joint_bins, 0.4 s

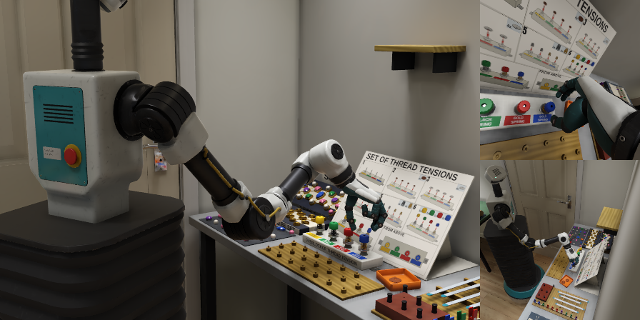R joints 31 15 79 -16 -86 50, 551 -428 112, 0 0 -100, 54 -84 0, 40, tips 14 19 124, 24 75 125, 7 75 125, -10 41 61, -22 40 56. Torso joints 422. Base. Camera -953 -917 617, 85 49 -20, 50 -87 -1

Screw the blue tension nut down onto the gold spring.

92 156 206 178 105 93 109 128 128 128 128 128 128 128 128 128 128 128 130 128 128 129 128 128 128 128
